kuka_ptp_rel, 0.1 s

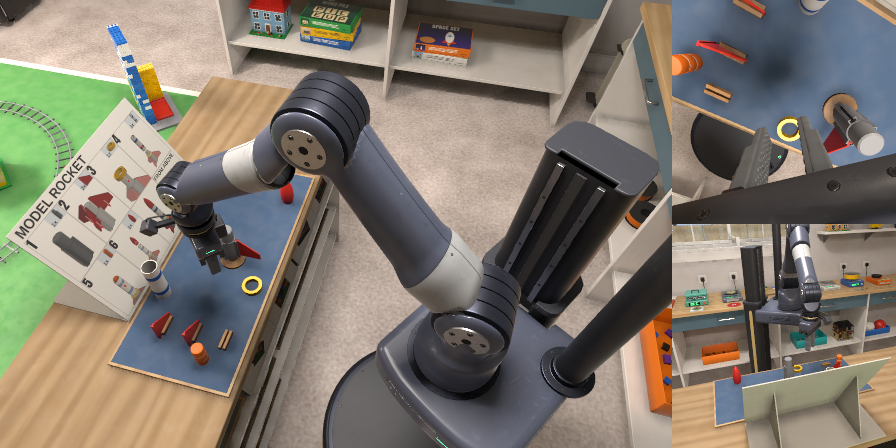R joints 65 47 78 0 54 128, 272 -456 154, 0 0 -100, -23 -97 0, 29. Torso joints 553. Base. Camera 445 115 970, -41 -46 -79, -75 67 0

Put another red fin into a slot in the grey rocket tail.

PTP_REL {A1 -2.66, A2 1.41, A3 -0.61, A4 0.12, A5 -0.93, A6 -7.72}
